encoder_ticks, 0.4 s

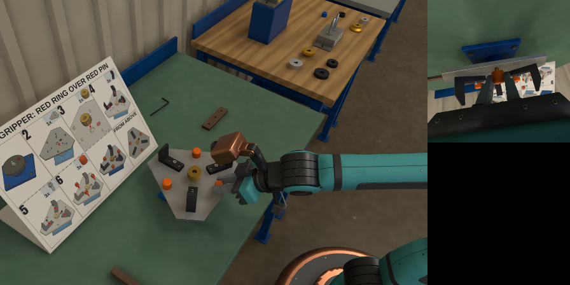R joints -47 -26 132 -26 27 34, 425 326 94, 65 41 -64, -53 85 0, 23. Base. Camera 4 715 832, 54 -45 -72, -57 -82 8
1511,1753,3548,1748,2358,2434,23,0,0,2048

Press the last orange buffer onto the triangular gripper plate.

1510,1755,3553,1742,2353,2441,0,0,0,2048
